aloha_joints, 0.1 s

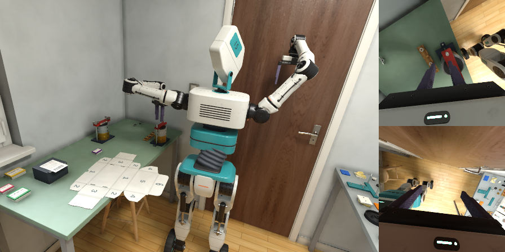R joints 1 145 20 75 -36 115 -172, 330 -386 1357, 0 0 -100, 0 -100 0, 128. L joints 50 105 -53 121 98 -83 -4, 295 462 972, -1 -1 -100, -40 -92 1, 42. Torso joints 391. Base. Camera -1157 -126 1566, 90 21 -38, 26 -96 9
[0.870, 1.830, -0.933, 2.119, 1.702, -1.448, -0.074, 0.33, 0.012, 2.538, 0.356, 1.301, -0.620, 2.005, -3.000, 1.00, 0.391, 0.000, 0.000, 0.000]

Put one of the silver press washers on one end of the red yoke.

[0.845, 1.793, -0.961, 1.994, 1.667, -1.416, -0.430, 0.33, 0.012, 2.537, 0.356, 1.301, -0.620, 2.006, -3.000, 1.00, 0.391, 0.000, 0.000, 0.000]
